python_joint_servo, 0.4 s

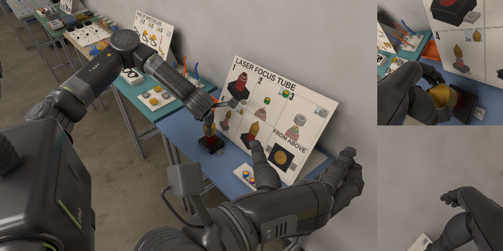R joints 64 61 -22 130 -129 68 -58, 470 -213 472, 59 79 -17, 80 -59 6, 96, tips 15 -12 123, 21 106 124, 4 106 125, -13 107 122, -28 104 102. L joints 107 41 -121 105 70 -94 136, 476 282 97, 0 0 -100, -32 -95 0, 46, tips 14 -15 125, 24 -76 126, 6 -77 126, -10 -43 56, -22 -41 51. Torso joints 321. Base. Camera 297 -415 756, 11 74 -66, 95 -27 -14
right.servo_j([1.110, 1.069, -0.376, 2.275, -2.244, 1.180, -1.015])
right.gripper.move(0.096)
right.move_thumb(0.015, -0.012, 0.123)
right.move_index(0.021, 0.106, 0.124)
right.move_middle(0.004, 0.106, 0.125)
right.move_ring(-0.013, 0.107, 0.122)
right.move_little(-0.028, 0.104, 0.102)
left.servo_j([1.874, 0.707, -2.103, 1.833, 1.229, -1.633, 2.368])
left.gripper.move(0.046)
left.move_thumb(0.014, -0.015, 0.125)
left.move_index(0.024, -0.076, 0.126)
left.move_middle(0.006, -0.077, 0.126)
left.move_ring(-0.010, -0.043, 0.056)
left.move_little(-0.022, -0.041, 0.051)
torso.move(0.321)
base.move(0.000, 0.000, 0.000)

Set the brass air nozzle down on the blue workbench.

right.servo_j([1.091, 1.072, -0.376, 2.280, -2.254, 1.169, -1.011])
left.servo_j([1.934, 0.996, -2.176, 2.047, 0.907, -1.135, 1.613])
left.gripper.move(0.050)
left.move_thumb(0.015, -0.014, 0.125)
left.move_index(0.024, -0.079, 0.126)
left.move_middle(0.007, -0.080, 0.126)
left.move_ring(-0.010, -0.041, 0.065)
left.move_little(-0.021, -0.038, 0.057)
torso.move(0.325)
